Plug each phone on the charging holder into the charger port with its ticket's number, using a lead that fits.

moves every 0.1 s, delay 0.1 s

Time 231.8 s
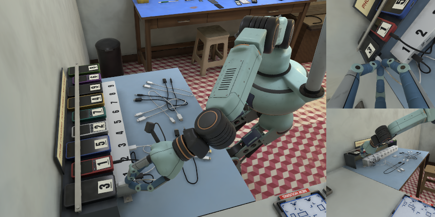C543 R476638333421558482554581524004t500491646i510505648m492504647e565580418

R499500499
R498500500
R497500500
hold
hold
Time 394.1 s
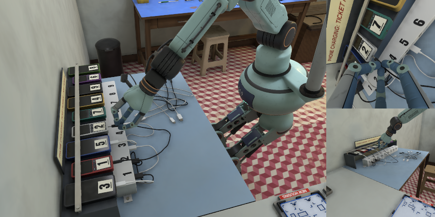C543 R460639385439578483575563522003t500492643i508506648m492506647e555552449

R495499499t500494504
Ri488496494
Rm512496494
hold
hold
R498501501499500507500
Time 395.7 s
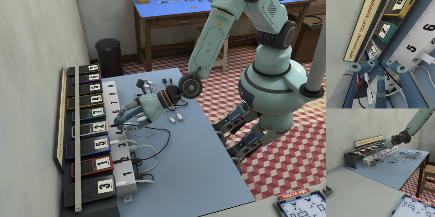C543 R460639385411537474535593511007t500486646i508506648m492506647e555553446

R502502500496500515500
R501502500497500509500
R500501500499500504500
hold
hold
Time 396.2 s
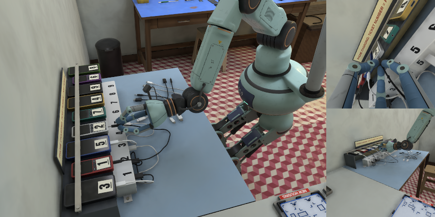C543 R461640385405517472516599505007t500486646i508506648m492506647e553559443

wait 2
Rt500502500i506501500m501500500
Ri506500500m501500500
Ri506500500m500499500
Ri504500499
Ri498500499
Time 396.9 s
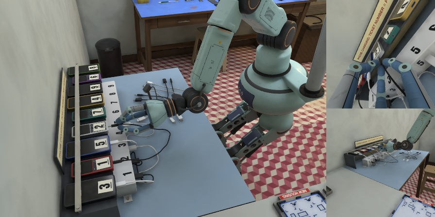C543 R461639385405517472516599505008t500488646i514506648m493506647e553559442

Ri496500499m499500500
hold
Rm499501500
Ri496499500m500501500
Ri495499499m501501499
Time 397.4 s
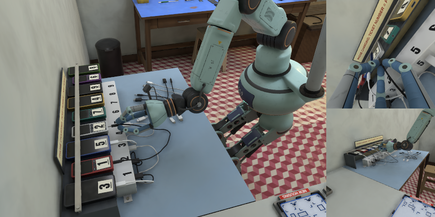C543 R461640385405517472516599505008t500488646i512506647m491506647e553559442

Ri494498499m503501499
Rm504500499
Ri496498498m506500499
R501502501m507499498
R502504501i498498497m508498498
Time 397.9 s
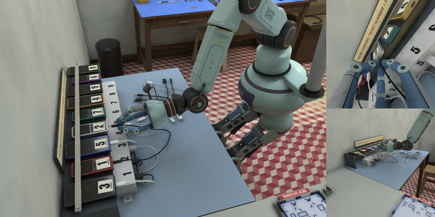C543 R461640385405517472516599505007t500488646i509506647m491506648e553559442

Ri498499496m509498497
Rm508498497
R500500500i496501497
hold
Rt500509497i489496497m503496495
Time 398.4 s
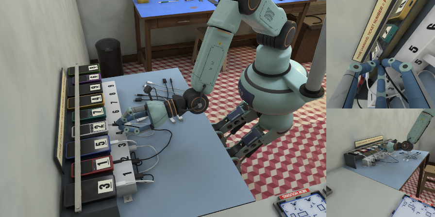C543 R462641385405517472516599505006t500488646i512505645m495505647e553560442

Ri486495496m501495495
Ri486495496m501494495
Rt500510497m506493493
Rt500513494m513493490
Rt500515492m520495487
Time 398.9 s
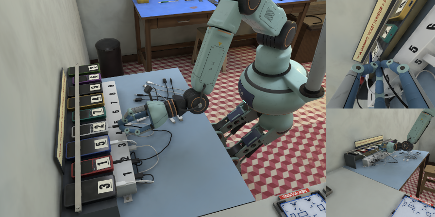C543 R462641386405517472516599505000t500494645i507505646m490501645e553560442

Rt500511493m522499488
Rt500499500m506501500
Rm506500499
hold
hold
